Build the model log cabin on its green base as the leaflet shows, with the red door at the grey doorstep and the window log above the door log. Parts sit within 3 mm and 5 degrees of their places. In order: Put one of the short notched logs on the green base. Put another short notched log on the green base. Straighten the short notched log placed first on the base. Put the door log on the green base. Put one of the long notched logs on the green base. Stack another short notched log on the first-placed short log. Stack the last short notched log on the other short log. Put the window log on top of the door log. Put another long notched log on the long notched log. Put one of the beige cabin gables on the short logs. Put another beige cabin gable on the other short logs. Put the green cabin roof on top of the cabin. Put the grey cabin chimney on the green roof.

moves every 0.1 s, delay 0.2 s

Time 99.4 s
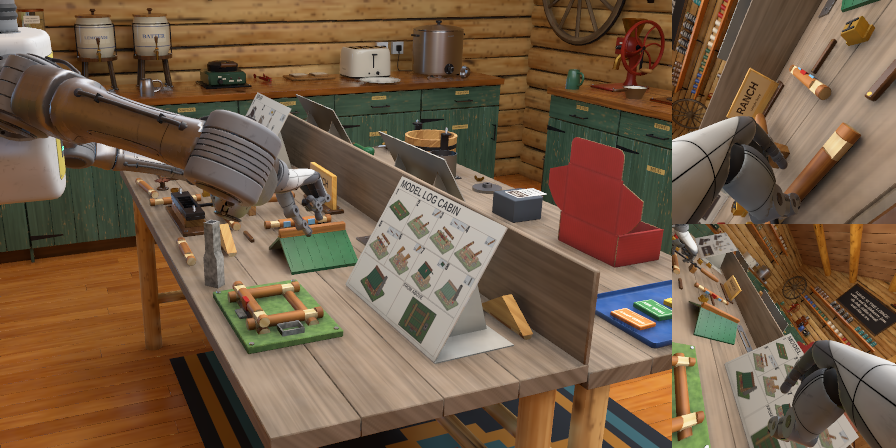C519 R486616597537591517545466583019t514526635i516576635m506547579r489544571e463557482 L414671797489592539408505461021t514475634i516423635m506453581r489456571e329605715

hold
R499499499
hold
hold
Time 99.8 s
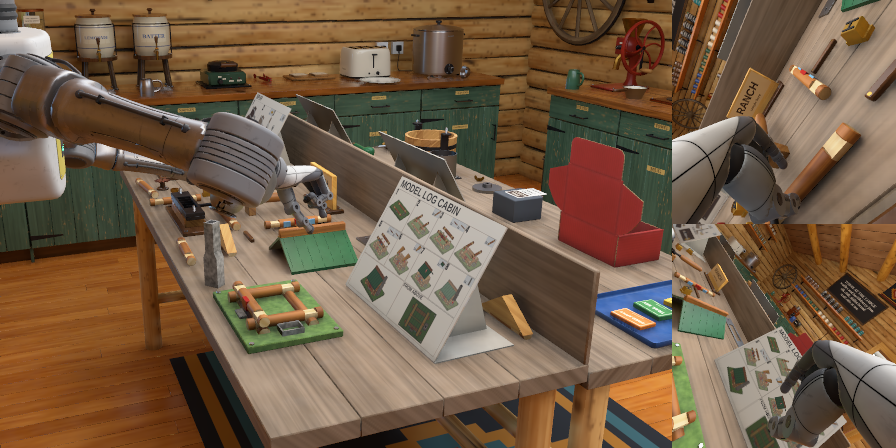C519 R487615596539591514551466579019t514526635i516576635m506547579r489544571e464558483 L414671797489592539408505461021t514475634i516423635m506453581r489456571e329605715

hold
L499502499
L499506499
L500512499
L500514499t500499500i500501500
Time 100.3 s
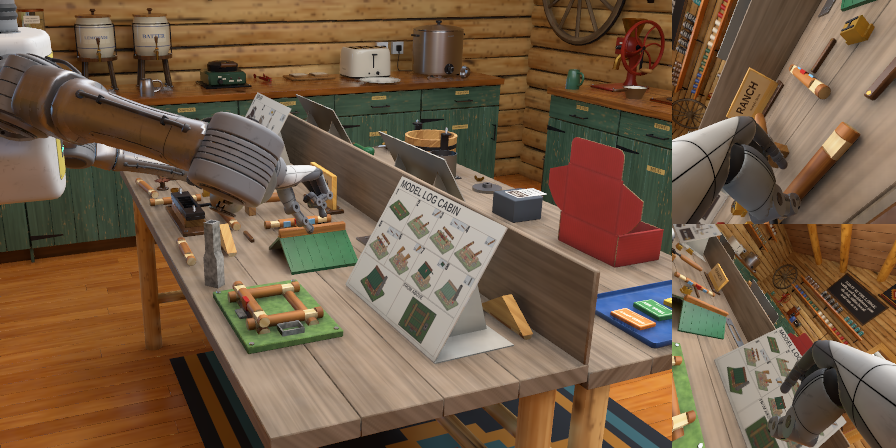C519 R487615596539591514551466579019t514526635i516576635m506547579r489544571e464558483 L414672797489592539408505461021t514475634i516423635m506453581r489456571e329605715

L500513498t501495500i500504500
L499509498
L499504499i500504500
Lt501496500i500504500
